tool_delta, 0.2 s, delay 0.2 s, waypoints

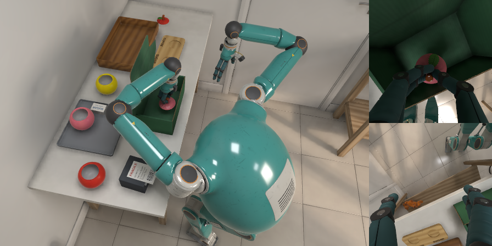R 231 1011 1015, 0 100 1, -61 0 -79, 126, tips 0 -75 146, 12 74 147, -12 74 147. L -50 1058 867, -12 99 11, 67 0 74, 1, tips 0 11 145, 12 -1 143, -12 -14 147. Base. Camera 1968, 3 82 57, 100 -3 0

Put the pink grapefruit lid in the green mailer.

R500501500500501500500 L489500567500499502499t500492497i500501499m500513495 B500500500
